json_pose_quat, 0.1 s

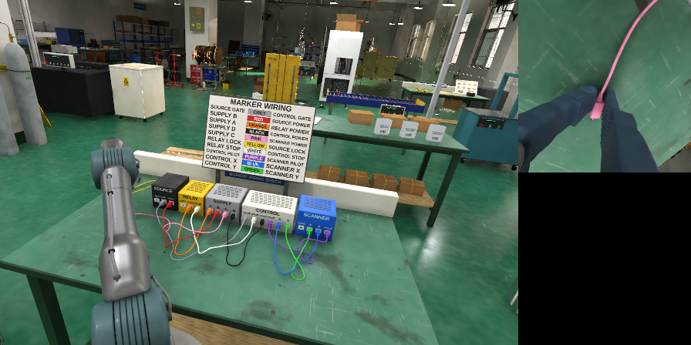R 632 297 818, -26 -10 -96, -90 -33 28, 13. Base. Camera -337 -197 1481, 91 -3 -41, 0 -100 8
{"arm": {"position": [0.632, 0.297, 0.818], "rotation": [0.116, 0.810, -0.569, -0.080], "gripper": 0.013}, "base": [0.000, 0.000, 0.000]}

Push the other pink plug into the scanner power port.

{"arm": {"position": [0.612, 0.294, 0.853], "rotation": [0.109, 0.798, -0.587, -0.084], "gripper": 0.000}}
